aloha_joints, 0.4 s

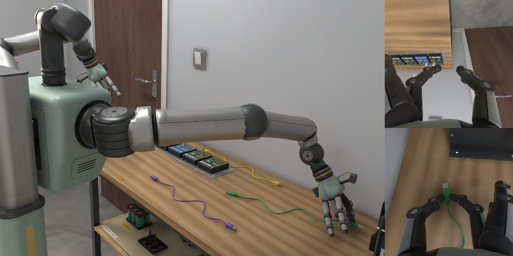R joints 98 45 -127 46 -75 -14 -85, 594 -696 814, -4 -64 -77, -100 4 2, 8, tips 0 -17 144, 23 91 139, 0 8 146, -23 91 138. L joints 147 69 -121 114 -79 16 26, 528 355 1041, 41 -15 -90, 34 94 0, 29, tips 0 24 145, 23 -103 129, 0 -23 147, -23 -103 129. Torso joints 603. Base. Camera -529 -947 1427, 75 59 -30, 62 -78 4
[2.563, 1.196, -2.105, 1.990, -1.385, 0.285, 0.452, 0.23, 0.000, 0.024, 0.145, 0.023, -0.103, 0.129, 0.000, -0.023, 0.147, -0.023, -0.103, 0.129, 1.714, 0.778, -2.220, 0.800, -1.311, -0.241, -1.483, 0.06, 0.000, -0.017, 0.144, 0.023, 0.091, 0.139, 0.000, 0.008, 0.146, -0.023, 0.091, 0.138, 0.603, 0.000, 0.000, 0.000]

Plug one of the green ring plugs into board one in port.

[2.564, 1.196, -2.105, 1.987, -1.385, 0.286, 0.450, 0.24, 0.000, 0.024, 0.145, 0.023, -0.103, 0.129, 0.000, -0.022, 0.147, -0.023, -0.104, 0.129, 1.980, 0.962, -2.250, 1.312, -1.470, -0.331, -1.090, 0.00, 0.000, 0.007, 0.133, 0.023, 0.079, 0.145, 0.000, -0.025, 0.124, -0.023, 0.080, 0.145, 0.602, 0.000, 0.000, 0.000]
